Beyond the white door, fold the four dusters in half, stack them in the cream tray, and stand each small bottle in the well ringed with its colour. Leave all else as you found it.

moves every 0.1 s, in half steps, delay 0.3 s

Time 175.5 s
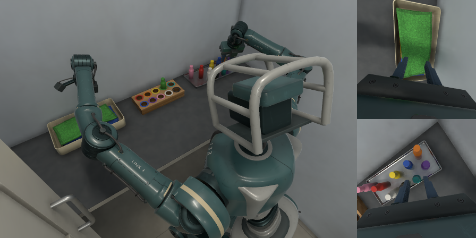C548 R556670509492593537598500522036e622642453 L401657411474596505459484590044e443619340

R501522503
R499514502
R500508500
hold
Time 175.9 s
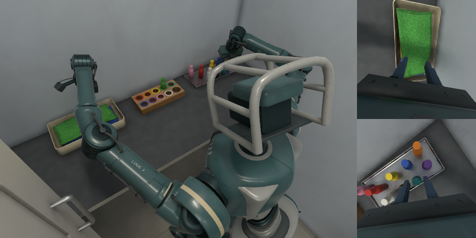C548 R556676510492593537598500521036e623643453 L401657411474596505459484590044e443619340

hold
R500500500500500500494
hold
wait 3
R500500500500500500494
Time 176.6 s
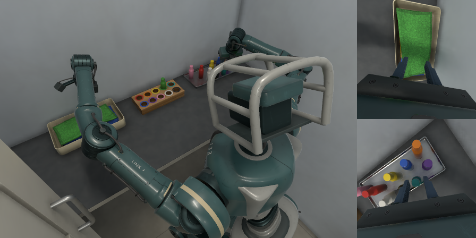C548 R556677510492593537598500521036e623643452 L401657411474596505459484590044e443619340

hold
R500500500500500500494
hold
R500500500500500500494
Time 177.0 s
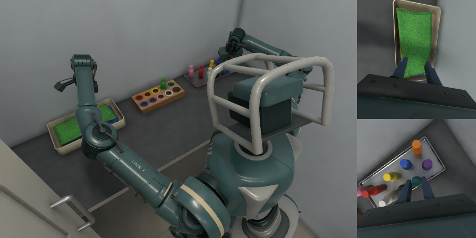C548 R556677510492593537598500521026e623643452 L401657411474596505459484590044e443619340

hold
R500500500500500500494
hold
hold
